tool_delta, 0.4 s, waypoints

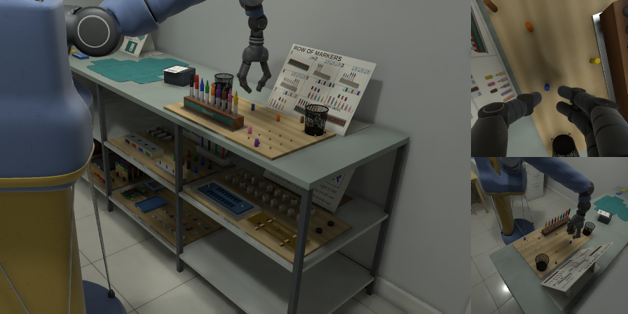R 100 547 1831, 0 100 -1, -94 -1 -35, 26, tips 0 -25 177, 15 24 178, -15 23 178. Base. Camera 1462, 2 43 90, 100 -4 0

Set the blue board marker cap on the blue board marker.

R502493571501500503501t500500501i500500500m500500500 B500500500
